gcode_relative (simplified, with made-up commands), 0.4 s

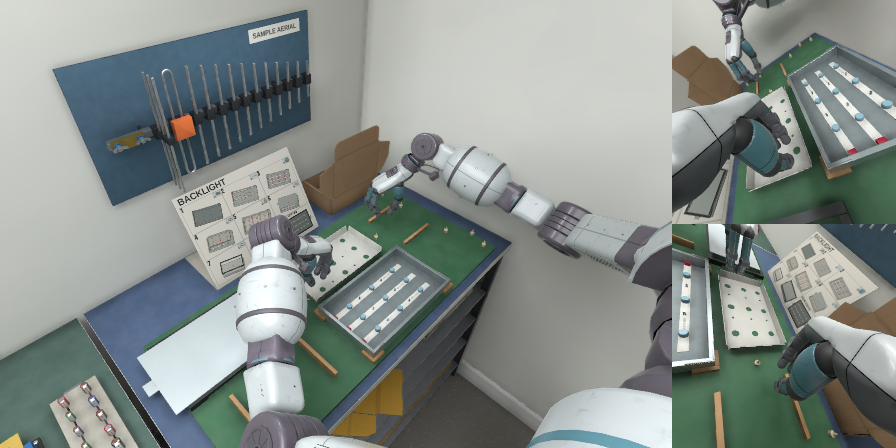R 773 -415 939, 0 0 -100, 65 76 0, 19, tips 21 38 153, 30 77 155, 6 78 154. L 727 -65 930, -1 -1 -100, -8 100 -1, 18, tips 22 -39 153, 30 -77 155, 6 -77 154. Base. Camera 162 448 1783, 52 -54 -65, -71 -70 1

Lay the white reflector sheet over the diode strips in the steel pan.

T1 G91 G1 X0.5 Y32.0 Z-2.2 A0.1 B-0.1 C15.1 S18.1
T2 G91 G1 X36.7 Y21.2 Z-3.9 A-0.2 B0.0 C-3.6 S18.5
